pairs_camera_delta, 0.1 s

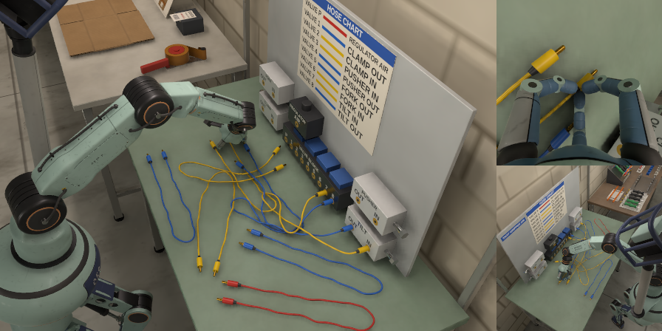R -73 -95 1676, -24 21 95, 63 -71 31, 8, tips 0 -12 132, 11 7 130, -10 6 132. Base. Camera 1105, 0 -72 -70

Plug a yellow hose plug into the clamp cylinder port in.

position x=-1 y=-2 z=-1 rotation rx=+0.7 ry=-0.4 rz=+0.4 grip=-8 thumb thumb_x=+0 thumb_y=+2 thumb_z=-1 index index_x=-3 index_y=-1 index_z=-1 middle middle_x=+4 middle_y=-3 middle_z=-3 | base forward=+0 left=+0 turn_left=+0.0
